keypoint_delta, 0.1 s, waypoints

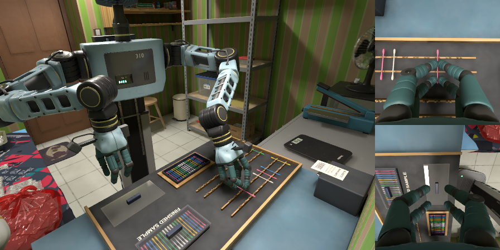R -206 347 455, 0 100 0, -68 0 73, 26, tips 19 -21 131, 19 21 131, -19 21 131, -19 -21 131. L 142 441 497, 34 87 -36, -73 0 -69, 0, tips 19 7 130, 19 -6 131, -19 -8 131, -19 8 131. Base. Camera 492, -2 43 90, 100 4 0

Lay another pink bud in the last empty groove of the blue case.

R499500500504499498498499505t500500500i500500500m500500500r500500500 L464459574476517527476517527t500499499i500502498m500505497r500495497 B500500500
